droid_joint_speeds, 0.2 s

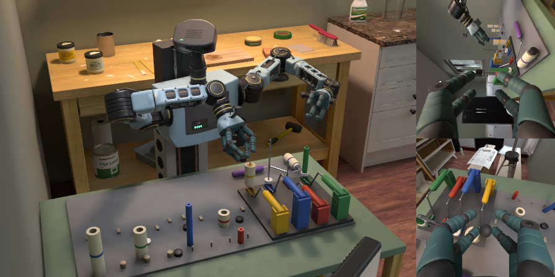R joints 130 42 -100 123 -104 79 -8, 495 -100 180, 75 2 -67, 3 -100 1, 29, tips 18 -22 131, 19 23 131, -19 18 134, -19 -18 133. L joints 72 123 -79 124 10 59 81, 363 310 177, 49 -87 -1, -2 0 -100, 34, tips 18 26 131, 19 -25 130, -19 -25 131, -19 25 131. Torso joints 511. Base. Camera 1610 -910 950, -76 46 -46, 53 85 -1

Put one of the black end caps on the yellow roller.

[-0.10, -0.11, -0.01, 0.05, -0.10, -0.12, 0.06, 0.74, 0.000, 0.000, 0.000, 0.000, 0.000, 0.000, 0.000, 0.000, 0.000, 0.000, 0.000, 0.000, 0.00, 0.00, 0.00, 0.00, 0.00, 0.00, 0.00, 0.68, 0.000, 0.000, 0.000, 0.000, 0.000, 0.000, 0.000, 0.000, 0.000, 0.000, 0.000, 0.000, 0.000, 0.000, 0.000, 0.00]
